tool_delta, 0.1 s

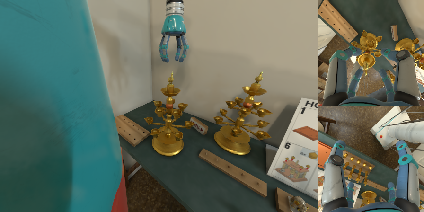R 248 165 -122, 0 100 0, -57 0 82, 126, tips 0 -73 123, 72 0 123, 0 72 123, -72 0 123. L 51 32 452, 0 100 0, 59 0 80, 60, tips 0 37 123, 37 0 123, 0 -36 123, -36 0 123. Base. Head 60 28. Camera 416, 0 47 88, 100 0 0

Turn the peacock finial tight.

R500500500500500500500 L541542492499500460501t500500500i500500500m500500500r500500500 B500500500
